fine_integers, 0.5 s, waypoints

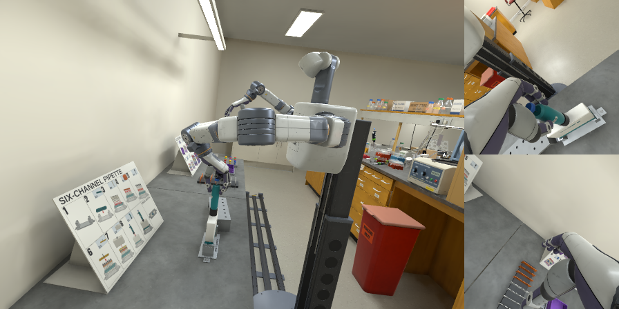R 376 -409 462, 0 0 -100, 100 0 0, 96, tips 15 -12 123, 21 106 124, 4 106 125, -13 107 122, -28 104 102. L 444 185 236, 1 -1 -100, 100 -8 1, 26, tips 16 -26 124, 24 -68 126, 6 -67 126, -10 -43 56, -22 -42 51. Base. Camera 435 1026 565, -4 -98 -22, -99 2 12
37637,-40949,46216,22212,22214,13,9600,1493,-1202,12307,2112,10564,12424,394,10632,12533,-1255,10668,12163,-2815,10435,10223,44442,18471,23586,22947,21253,21,2607,1627,-2629,12431,2388,-6803,12561,618,-6668,12553,-1047,-4334,5570,-2208,-4181,5115,0,0,0

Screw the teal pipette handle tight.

37588,-40889,46206,22211,22212,5,9600,1492,-1200,12307,2113,10562,12425,393,10631,12533,-1256,10666,12164,-2815,10434,10224,44500,18535,27250,13006,28444,201,3279,1506,-2295,12421,2374,-7088,12556,621,-7068,12543,-1047,-4134,5970,-2119,-3884,5536,-5,0,-3
